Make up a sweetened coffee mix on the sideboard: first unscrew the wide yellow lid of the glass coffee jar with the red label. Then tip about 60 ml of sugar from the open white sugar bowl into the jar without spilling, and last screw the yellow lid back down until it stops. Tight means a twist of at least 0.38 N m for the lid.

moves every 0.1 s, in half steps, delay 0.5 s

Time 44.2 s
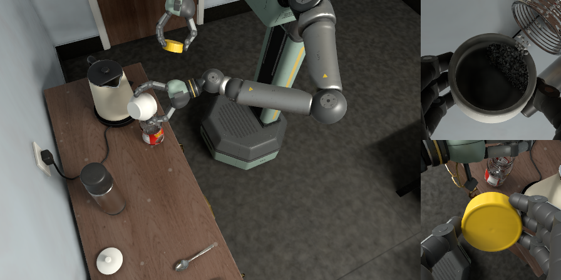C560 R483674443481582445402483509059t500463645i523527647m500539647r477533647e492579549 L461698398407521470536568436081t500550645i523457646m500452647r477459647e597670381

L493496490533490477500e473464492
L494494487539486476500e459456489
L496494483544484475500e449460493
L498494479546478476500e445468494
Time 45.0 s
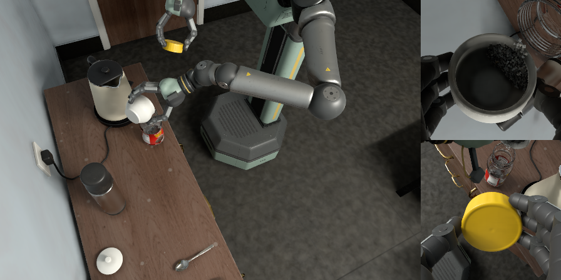C560 R483674443481582445402483509059t500463645i523527647m500539647r477533647e492579549 L459698395415545472553574459081t500550645i523457646m500452647r477459647e593662379

L519502475545458491500
L526506478543456495500
L531510481539452500500
L536512485537450504500
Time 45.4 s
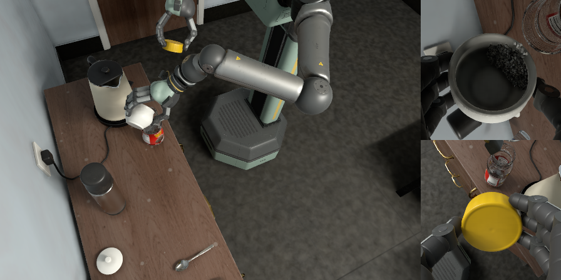C560 R483674443481582445402483509059t500463645i523527647m500539647r477533647e492579549 L459698390428566476569572494081t500550645i523457646m500452647r477459647e581656379

L538514491535452505500
L539520493536450510500
L536524492535450515500
L526534485532454519500
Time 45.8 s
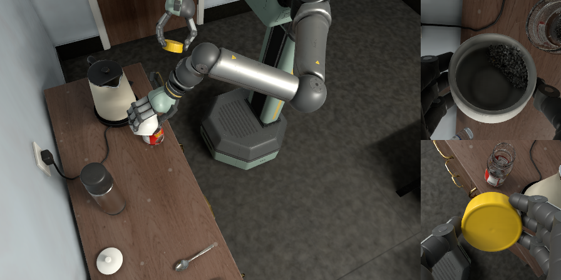C560 R483674443481582445402483509059t500463645i523527647m500539647r477533647e492579549 L464700383442579481567560545081t500550645i523457646m500452647r477459647e577655379

L515544475533456523500
L503556466534456528500
L493564458531458532500
L491568458529462531500e534546511
